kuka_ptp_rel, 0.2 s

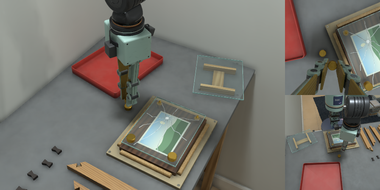R joints 10 48 93 -1 39 -69, 860 -152 98, -1 0 -100, -86 51 1, 24. Torso joints 168. Camera 456 507 808, 35 -65 -68, -87 -49 2

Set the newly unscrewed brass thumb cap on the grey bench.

PTP_REL {A1 -0.72, A2 1.52, A3 -1.38, A4 -0.05, A5 -0.08, A6 17.65}
GRIP(0.4)
